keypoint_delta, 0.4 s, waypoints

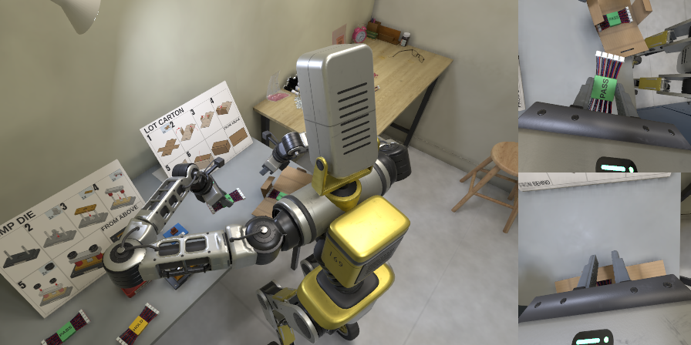R 11 891 834, -43 87 26, 51 0 86, 26. L -123 840 654, 44 86 25, 50 0 -87, 39. Base. Camera 991, -1 74 68, 100 1 0

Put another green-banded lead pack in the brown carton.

R499502475510506492509506493 L500500500494500510506500489 B500500500
